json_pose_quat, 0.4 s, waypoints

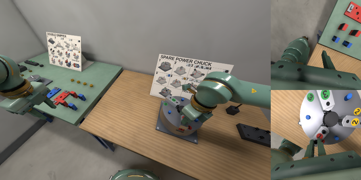R 336 -224 148, 0 1 -100, 49 -87 -1, 12. L 348 376 196, -1 0 -100, 99 -17 -1, 42. Base. Camera 154 1 536, 69 1 -72, 1 -100 0
{"right": {"position": [0.336, -0.224, 0.148], "rotation": [0.005, -0.968, -0.252, 0.001], "gripper": 0.012}, "left": {"position": [0.348, 0.376, 0.196], "rotation": [0.001, -0.764, -0.645, 0.003], "gripper": 0.042}, "base": [0.000, 0.000, 0.000]}

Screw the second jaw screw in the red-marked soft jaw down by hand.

{"right": {"position": [0.336, -0.224, 0.147], "rotation": [0.006, -0.974, 0.225, 0.002], "gripper": 0.000}}
